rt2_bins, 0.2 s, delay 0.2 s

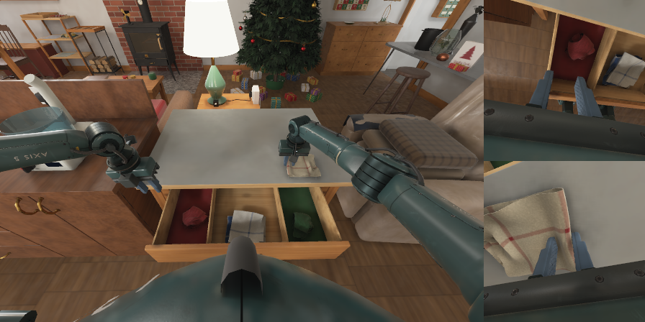R 645 -205 775, 15 -4 -99, 4 100 -3, 24. L 438 280 871, 9 -10 -99, 1 -100 10, 34. Base. Head 0 45. Camera 110 0 1320, 71 0 -71, 0 -100 0

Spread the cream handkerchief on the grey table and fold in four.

0 128 126 128 127 128 128 218 128 128 128 128 128 128 176 128 128 128 128 128
